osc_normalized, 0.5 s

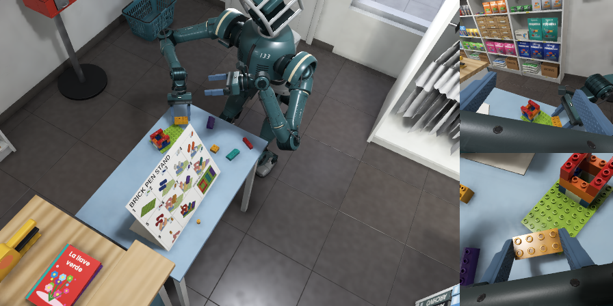R 489 -110 59, 42 46 -79, 74 -67 0, 62. L 446 32 363, 63 -75 -20, -77 -56 -31, 110. Base. Camera 1188 724 1447, -43 -33 -84, -66 75 5

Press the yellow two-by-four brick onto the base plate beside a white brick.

[0.207, 0.030, 0.026, 0.002, 0.003, -0.544, 0.02, 0.000, 0.000, 0.000, 0.000, 0.000, 0.000, -1.00, 0.000, 0.000, 0.000]
